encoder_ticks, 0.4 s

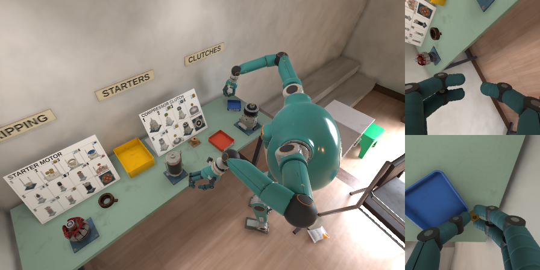R joints 81 97 -78 100 -92 62 -140, 489 -484 96, 20 -9 -97, 95 -24 22, 3, tips 0 -11 145, 12 10 147, -12 8 146. L joints 77 120 -57 138 -109 65 -107, 425 432 243, 54 27 -79, -76 -25 -61, 20, tips 0 19 130, 12 -18 131, -12 -18 131. Torso joints 440. Base. Camera 247 866 1087, 22 -65 -73, -95 -32 0
2973,3153,1162,3187,1005,2755,454,3,0,-11,145,12,10,147,-12,8,146,2924,3412,1400,3617,808,2793,836,20,0,19,130,12,-18,131,-12,-18,131,440,0,0,2048

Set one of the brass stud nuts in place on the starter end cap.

2989,3206,1209,3432,858,2722,595,0,0,-4,142,12,3,144,-12,3,144,2924,3412,1400,3617,808,2793,836,20,0,19,130,12,-19,131,-12,-18,131,440,0,0,2048
